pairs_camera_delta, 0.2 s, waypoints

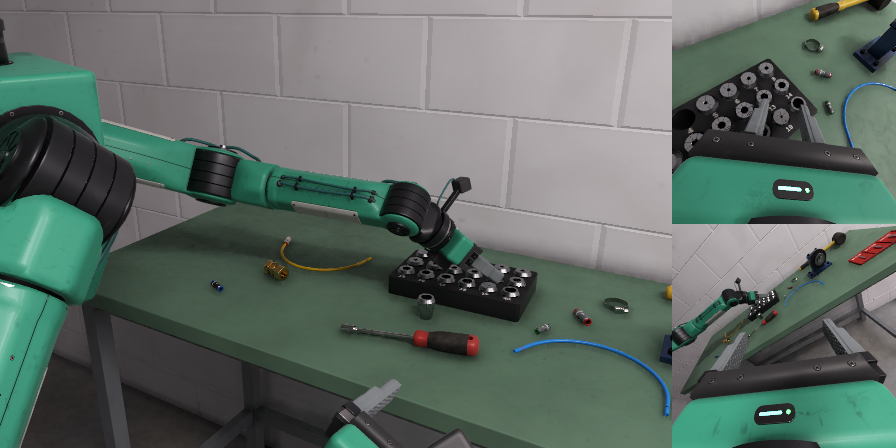R 89 182 517, 51 -11 85, 74 56 -37, 110. L 274 81 1116, 76 51 40, 25 35 -91, 44. Camera 1395, -1 -94 -35

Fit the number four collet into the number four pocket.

R: position x=+0 y=+0 z=+0 rotation rx=+0.0 ry=+0.0 rz=-0.1 | L: position x=+0 y=+3 z=+1
